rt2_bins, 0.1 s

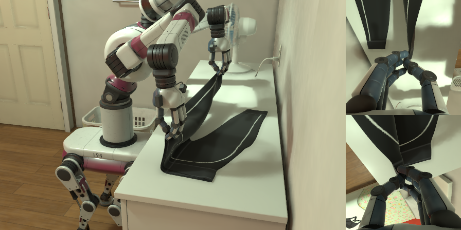R 461 -596 933, 12 -4 -99, 95 -28 13, 0, tips 0 -8 146, 23 -3 144, 0 10 149, -23 -2 145. L 547 -40 976, 13 -4 -99, -95 27 -14, 0, tips 0 9 146, 23 1 146, 0 -9 149, -23 2 144. Camera 682 -1517 1400, -21 89 -40, 97 23 0

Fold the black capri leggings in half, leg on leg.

0 134 127 127 128 128 128 255 128 128 128 128 128 128 128 128 128 128 128 128 138 127 127 128 128 128 255 128 128 128 128 128 128 128 128 128 128 128 128
